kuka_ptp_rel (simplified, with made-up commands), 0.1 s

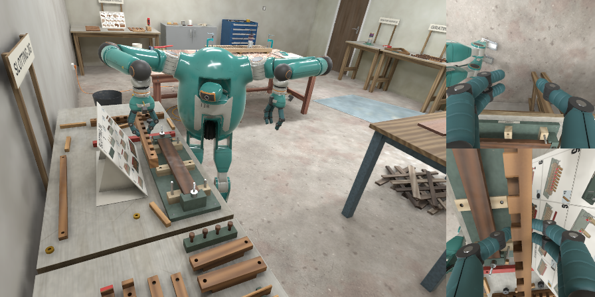R joints 98 71 -80 90 102 -90 111, 503 -297 225, 1 -3 -100, 32 -95 3, 22, tips 0 -19 145, 12 20 146, -12 20 146. L joints 90 83 -69 123 -76 89 80, 368 260 213, 0 0 -100, 94 34 0, 46, tips 0 32 146, 12 -31 146, -12 -31 147. Torso joints 484. Base. Camera 1461 -106 721, -85 11 -51, 9 99 8

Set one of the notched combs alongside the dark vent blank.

R: PTP_REL {A1 -0.36, A2 -1.67, A3 -0.99, A4 0.66, A5 -0.69, A6 1.73, A7 2.01}
R: GRIP(7.8)
L: PTP_REL {A1 0.09, A2 0.09, A3 0.07, A4 0.08, A5 0.05, A6 0.03, A7 0.03}
L: GRIP(46.3)
